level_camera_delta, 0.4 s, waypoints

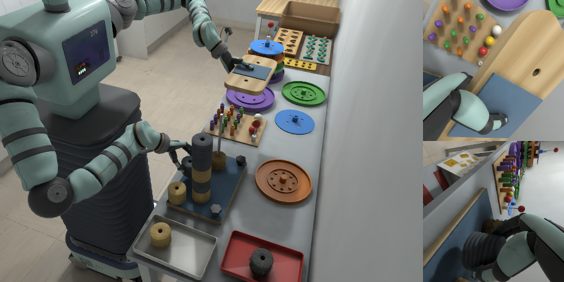R -44 707 667, 53 76 -36, 56 0 83, 48, tips 13 8 105, 17 69 105, 3 69 105. L 157 492 912, 88 0 -47, 0 -100 0, 15, tips 13 -26 104, 18 -53 106, 3 -53 105. Base. Camera 787, 3 67 74, 100 -4 0

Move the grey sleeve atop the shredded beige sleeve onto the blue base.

R499506499500500500485t500517498i500489499m500494499 L500499500500500500485t501486495i499511496m500507497 B500500500
